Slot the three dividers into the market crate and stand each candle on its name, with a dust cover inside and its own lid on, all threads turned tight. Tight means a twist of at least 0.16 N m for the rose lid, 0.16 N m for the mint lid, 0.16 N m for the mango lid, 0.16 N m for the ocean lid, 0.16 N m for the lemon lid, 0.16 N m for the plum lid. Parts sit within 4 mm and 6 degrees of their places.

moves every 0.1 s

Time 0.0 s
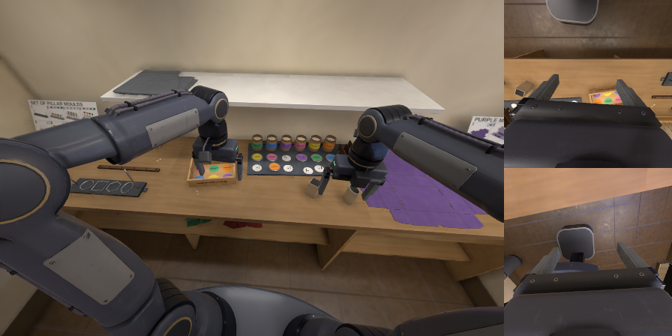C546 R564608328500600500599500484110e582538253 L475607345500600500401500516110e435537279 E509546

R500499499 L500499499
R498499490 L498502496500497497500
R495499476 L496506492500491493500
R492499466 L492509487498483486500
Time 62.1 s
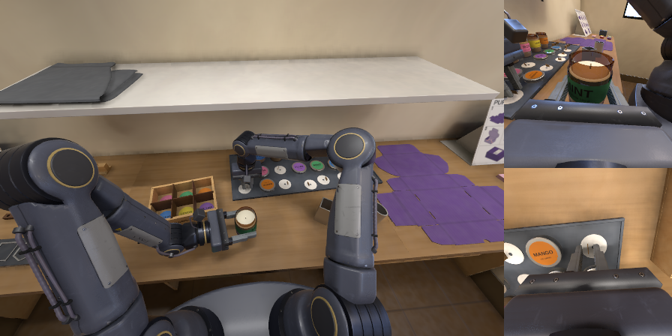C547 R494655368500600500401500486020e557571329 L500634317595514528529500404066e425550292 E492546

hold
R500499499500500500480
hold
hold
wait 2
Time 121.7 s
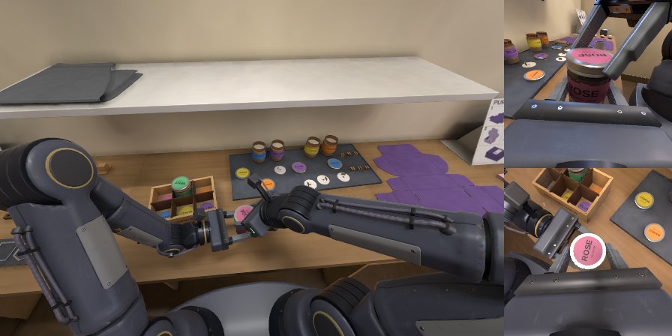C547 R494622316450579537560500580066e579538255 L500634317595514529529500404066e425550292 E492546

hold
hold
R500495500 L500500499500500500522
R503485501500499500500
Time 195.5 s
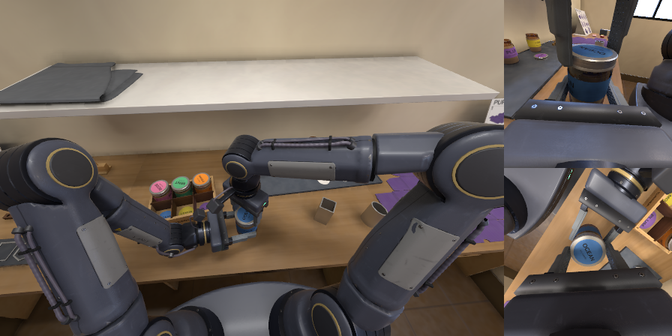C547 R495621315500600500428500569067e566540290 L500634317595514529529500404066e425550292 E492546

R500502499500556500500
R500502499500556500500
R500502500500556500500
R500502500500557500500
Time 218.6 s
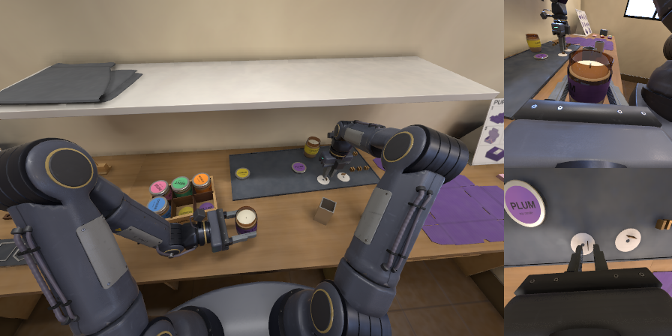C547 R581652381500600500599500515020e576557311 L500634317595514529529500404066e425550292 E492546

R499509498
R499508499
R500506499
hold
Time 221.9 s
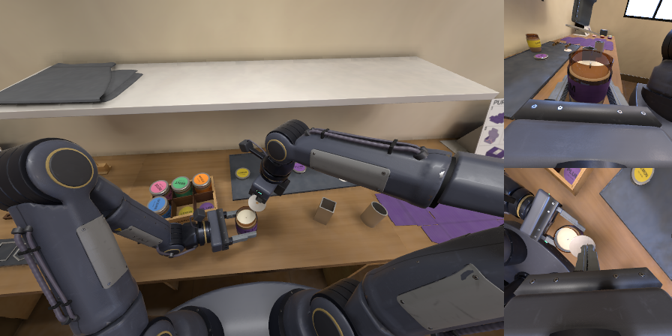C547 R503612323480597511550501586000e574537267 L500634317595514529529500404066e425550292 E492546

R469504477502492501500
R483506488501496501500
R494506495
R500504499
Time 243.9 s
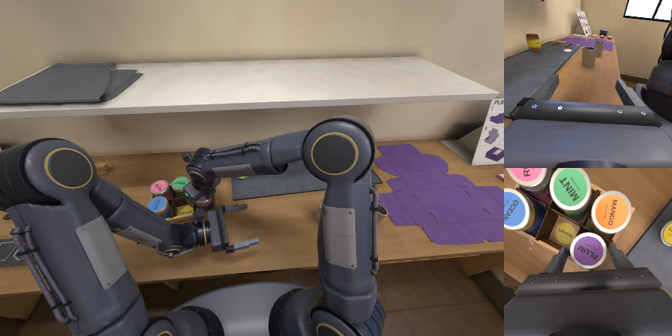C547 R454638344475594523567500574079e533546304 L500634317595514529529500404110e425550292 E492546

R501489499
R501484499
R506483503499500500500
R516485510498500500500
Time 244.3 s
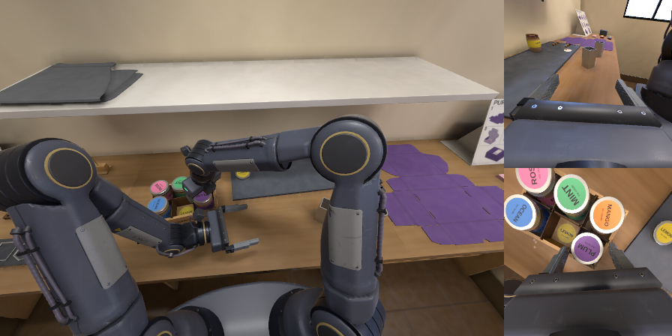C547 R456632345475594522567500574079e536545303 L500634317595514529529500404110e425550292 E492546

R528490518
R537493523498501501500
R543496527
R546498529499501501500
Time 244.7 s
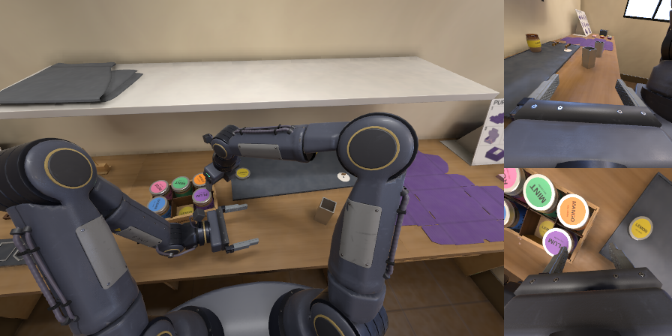C547 R472629355474594520568503573079e547545303 L500634317595514529529500404110e425550292 E492546

R547500530501501501500
R547501531503501502500
R548502532504501502500
R548502532506501501500
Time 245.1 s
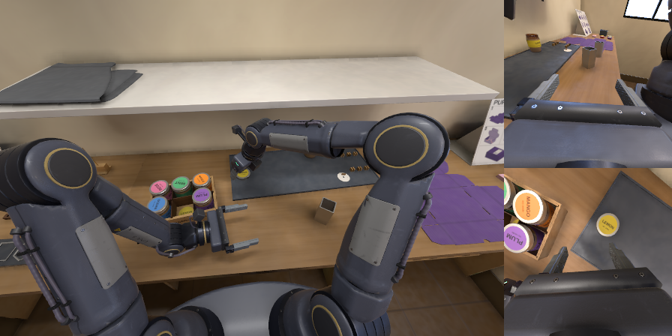C547 R492630369472593524569502573079e558546303 L500634317595514529529500404110e425550292 E492546

R547502532508501501500
R545500531509501502500
R545500531510501502500
R547499532511501502500
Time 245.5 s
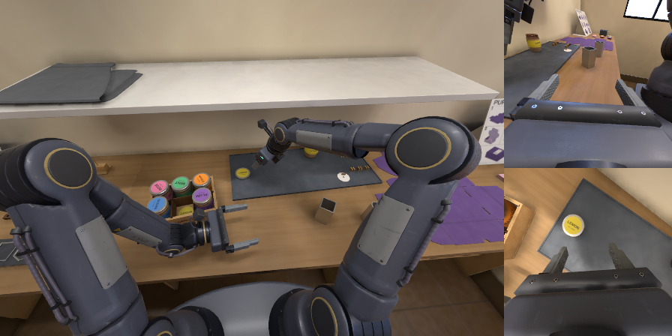C547 R511631383469588537570494572079e568547302 L500634317595514529529500404110e425550292 E492546

R547498532511501502500
R547498533511501502500e525511502
R546499533510501502500
R547499534510501503500
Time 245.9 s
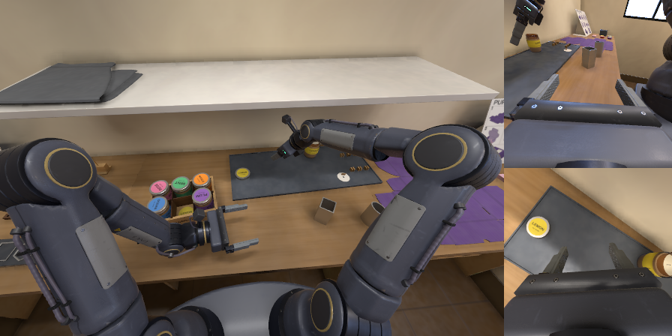C547 R531630398467580550571486569079e578551302 L500634317595514529529500404110e425550292 E492546

R547498533509501503500
R546499532507501502500
R546499532
R546499532500501501500
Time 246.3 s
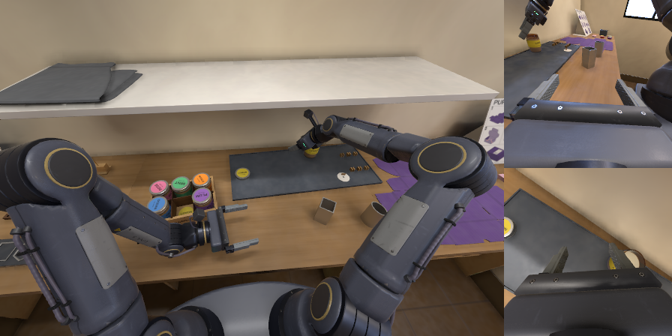C547 R551630412465575556572483567079e588560306 L500634317595514529529500404110e425550292 E492546

R543498531495501501500
R539498527490501501500
R535497521487501500500
R529497512486501499500
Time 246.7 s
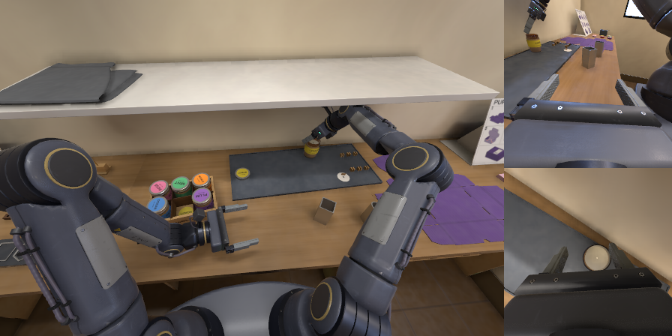C547 R567630423465583544573494568079e589572317 L500634317595514529529500404110e425550291 E492546

R521498504487501499500
R510501499
R503503499498500500500
hold
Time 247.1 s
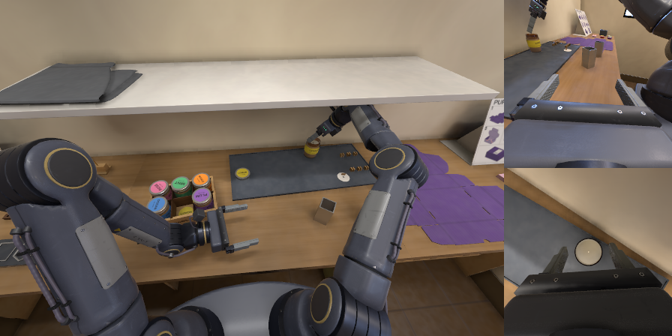C547 R571631423465587536573500569079e585579323 L500634317595514529529500404110e425550291 E492546

R499500499
hold
hold
R500499499
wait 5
R498498499
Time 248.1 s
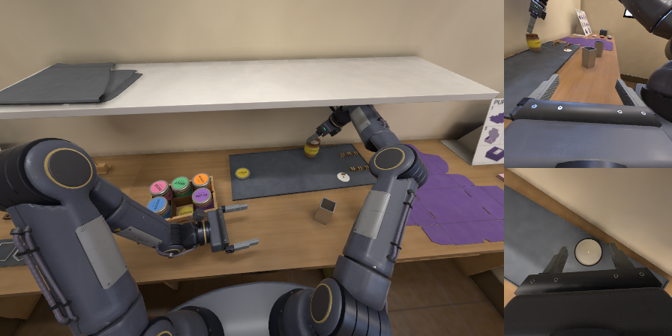C547 R571631423466586537573500569079e585579323 L500634317595514529529500404110e425550291 E492546

hold
hold
R500499498
hold
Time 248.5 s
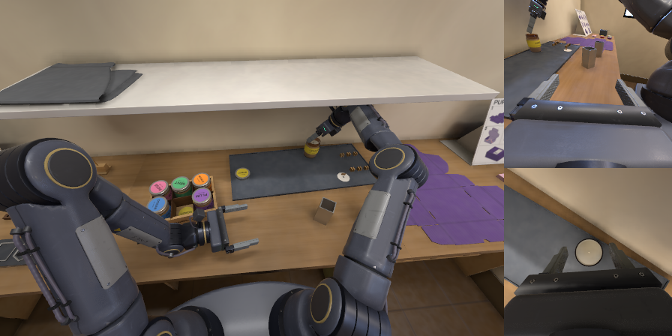C547 R571631423466587536573500569079e585579323 L500634317595514529529500404110e425550291 E492546

R500500498
R501504498
R501510498
R501518498
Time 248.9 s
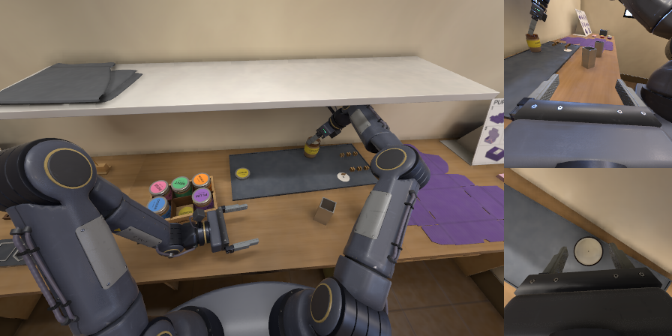C547 R572634423466586537573500569079e586579323 L500634317595514529529500404110e425550291 E492546

R500522498
R500520499
R499515499
R499509499
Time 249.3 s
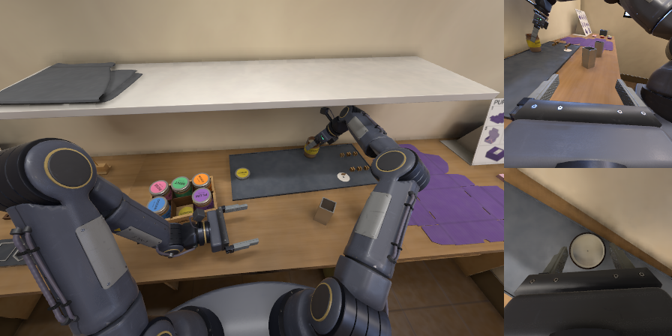C547 R572642423465586536573500569079e587582323 L500634317595514529529500404110e425550291 E492546

R499505499
hold
hold
R500499498500500500460
R500499499500500500460
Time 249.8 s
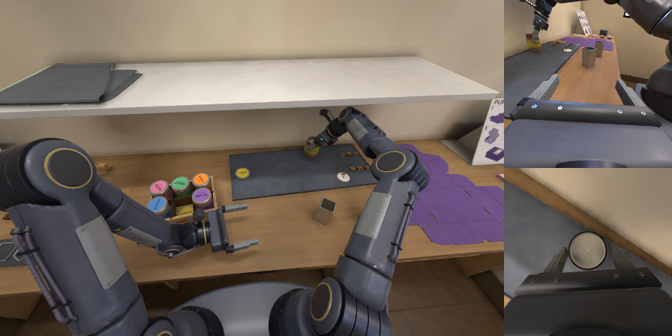C547 R572643423465586536573500569079e588582323 L500634317595514529529500404110e425550291 E492546

R500499499500500500460
hold
hold
R499498499
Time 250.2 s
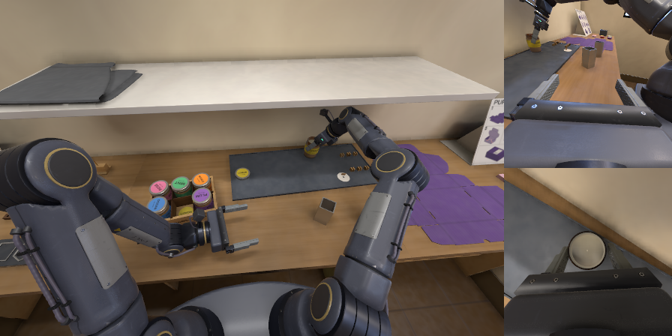C547 R572643423465587536573500569067e588582323 L500634317595514529529500404110e425550291 E492546

R499498499500500500460
R499498499500500500490
R499497499500500500490
R499491499500500500490
R497486495
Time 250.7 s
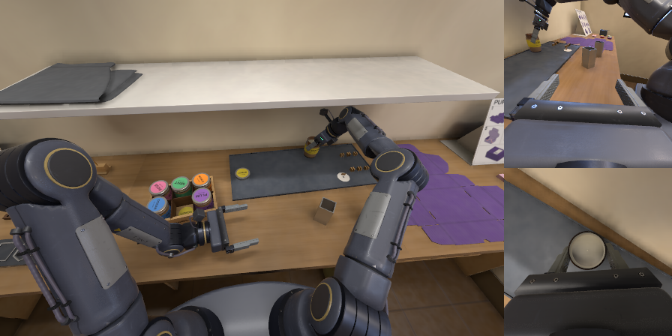C547 R571643423465587536573501569066e587582323 L500634317595514529529500404110e425550291 E492546

R491482484501499499500
R485482472500497499500
R478482460500495500500
R473484453499493500500
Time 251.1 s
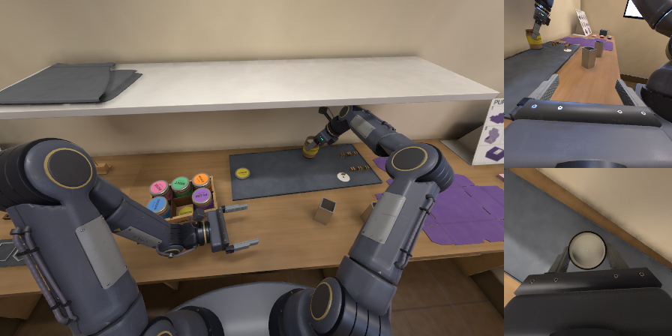C547 R566636413465587535570500571066e589571315 L500634317595514529529500404110e425550291 E492546

R471485449499492499500
R471486449499492499500e503472466
R472487449500492500500
R471488449500492500500
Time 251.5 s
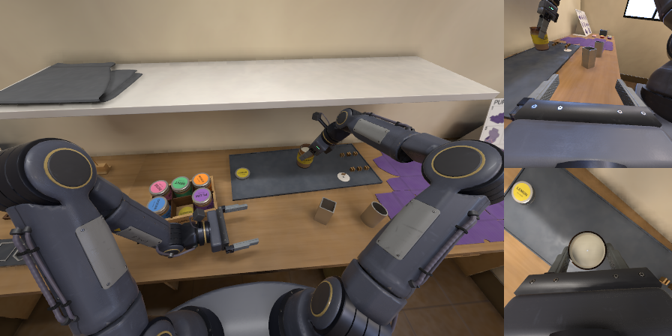C547 R554631391462587530562499579066e591557299 L500634317595514529529500404110e425550291 E492546

R470489449499492500500
R470490449499492500500
R471490451500492500500
R470490450500492500500
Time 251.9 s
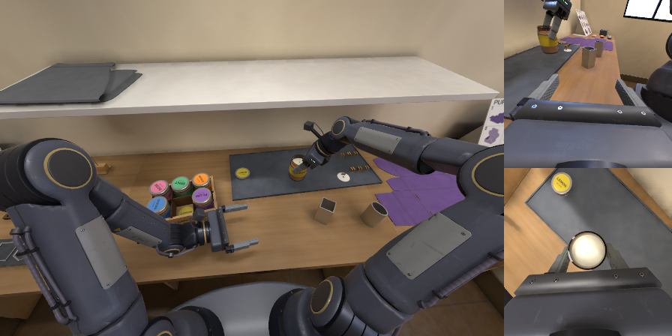C547 R542627371460588526553499585066e587548285 L500634317595514529529500404110e425550291 E492546

R469490449500492500500
R469490449499492501500
R469491451499492501500
R468492451500492501500
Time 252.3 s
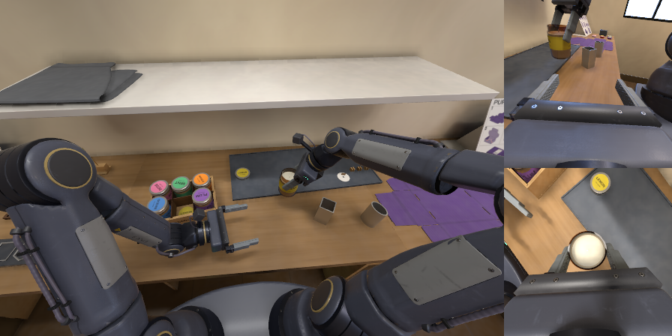C547 R529624350457588520543500590066e581540271 L500634317595514529529500404110e425550292 E492546

R466493452500492501500
R464494452500492501500
R463496456500492501500
R460498458500492501500
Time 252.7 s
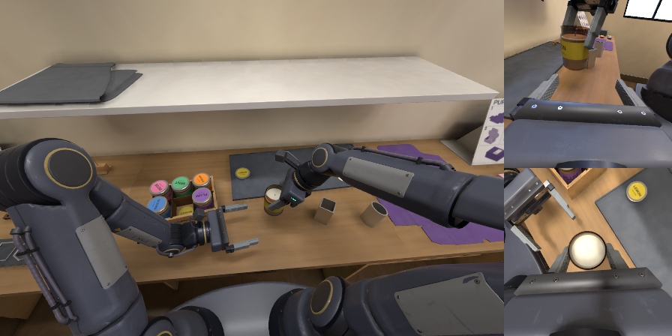C547 R515622330454587516532500595066e573536258 L500634317595514529529500404110e425550292 E492546

R458501464500492501500
R457505470500492501500 L500500499500500500470
R462508480500494501500
R471510488500496501500 L500499500501500500460
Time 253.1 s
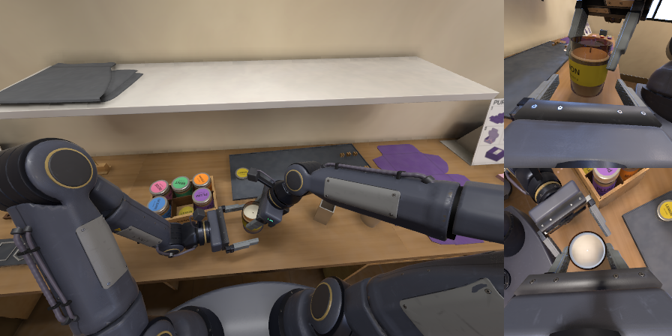C547 R498625317452587511522500597066e576537263 L500634317595514529529500404110e425550292 E492546

R483508494 L500499499501500500460
R493505498 L500499499500500500460
R499502499 L500499498500500500460
L500499499500500500460
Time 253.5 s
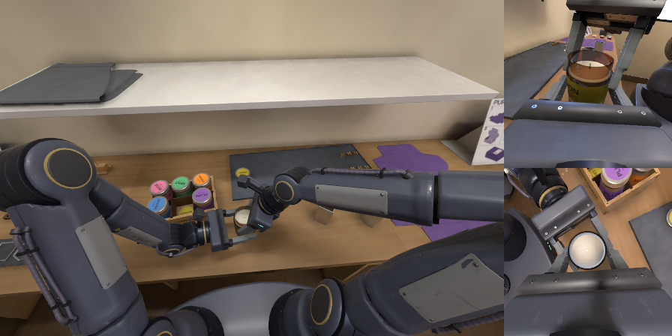C547 R493628316451587510521500598066e578539271 L500634317595514529529500404071e425550292 E492546

L500500499500500500460
L500500499500500500460
L500500499500500500460
L500499499500500500490
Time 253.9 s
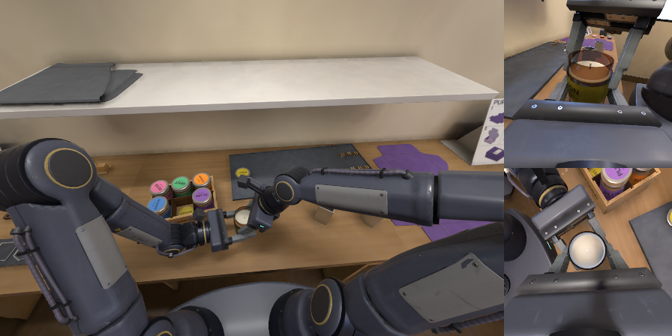C547 R494628316451587510521501598066e578539271 L500634317595514529529500404066e425550292 E492546

L500499499500500500490
L500499499500500500490
hold
hold
R500499500501500500516
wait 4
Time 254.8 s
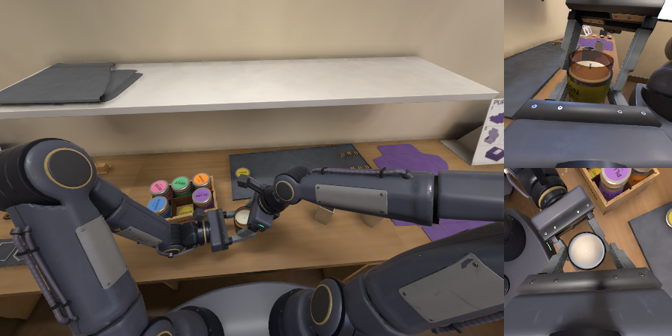C547 R493628316451587510521500598082e578539271 L500634317595514529529500404066e425550292 E492546

R500500498
R500498498
R500492499
R500484499
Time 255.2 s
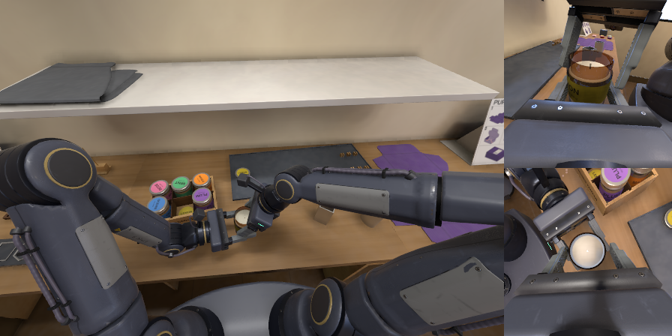C547 R493626316451587510521500598082e578538269 L500634317595514529529500404066e425550292 E492546

R500475499
R503471501
R511475507500499499500
R522484515500499497460
